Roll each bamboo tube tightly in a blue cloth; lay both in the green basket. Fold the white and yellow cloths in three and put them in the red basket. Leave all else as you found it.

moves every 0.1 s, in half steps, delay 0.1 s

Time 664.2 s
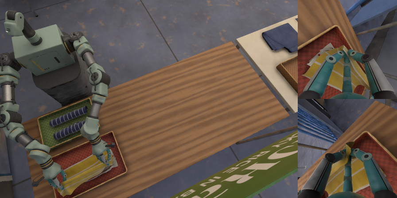C568 R379766223532561428451576542002t500495648i508507648m492507648e305732311 L439766255531567432528426439000t500509648i503494649m493495648e431714365

hold
hold
hold
hold
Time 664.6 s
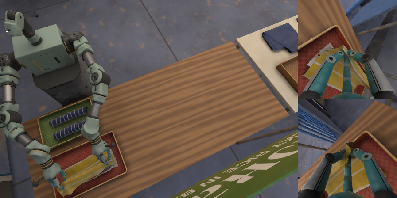C568 R379766223532561428451576542002t500495648i508507648m492507648e305732311 L439766255531567432528425439000t500509648i503494649m493495648e431714365

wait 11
R500502502500498500500 L499504504500498500500
R500508498500496500500 L497510504502496500500
R501518496500494500500 L495520505504494501500
R499524496502494500500 L493524507508494501500
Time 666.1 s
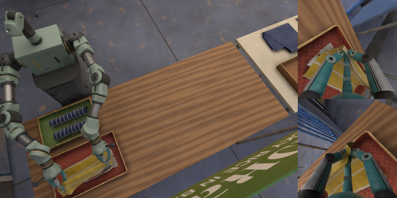C568 R380767223533561428450576542002t500495648i508507648m492507648e306733311 L439767255531567432528426439000t500509648i503494649m493495648e430714365

R498528502506494501500 L491528513509494504500
R495528507509494504500 L488528518511494506500
R491526515511494506500 L485526524513494507500
R488526520513494507500 L485526528513494507500
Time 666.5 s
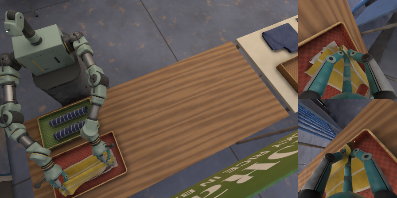C568 R380772222535564431448574543002t500495648i508507648m492507648e307734312 L438772256532571437532429437000t500509648i503494649m493495648e428716363

R485526524513494507500 L482526529513496507500
R483528525515496507500 L482526529513496507500
R481526527515496509500 L482526529513496507500
R481524527515496509500 L482524529513496507500
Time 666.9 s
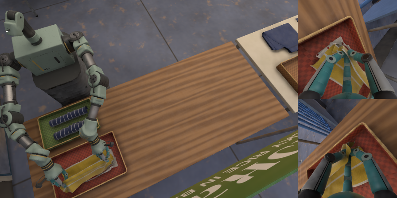C568 R378777226534570437444569546002t500495648i508507648m492507648e306735312 L435777261531576443536435433000t500509648i503494649m493495648e428716363

R481522527513496509500 L482524529513496507500
R483522527513496507500 L482522529511496506500
R482522529513496507500 L484522530511496506500
R482520529515496507500 L484522530511496506500
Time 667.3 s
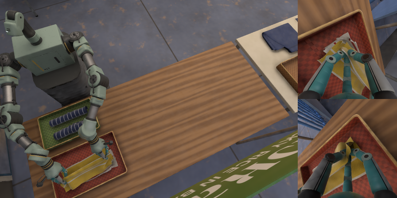C568 R375780229532575442441563549002t500495648i508507648m492507648e304737311 L433781264529580448539441430000t500509648i503494649m493495648e428717363

R482520529515496509500 L484522530513496507500
R480520529513496509500 L482524531513498507500
R480520529513498509500 L482522531513498509500
R480520529513498507500e496498499 L482522531511498508500
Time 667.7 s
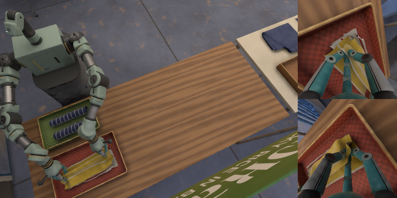C568 R373785233530581449437556553002t500495648i508507648m492507648e302737311 L430785269527585455543447426000t500509648i503494649m493495648e428717363

R483518527513498507500e502500500 L484520530511498506500
R485514526511498506500e502498500 L485518526509498506500
R486510522509498506500 L488514522509498504500
R488508518 L490510519507498503500
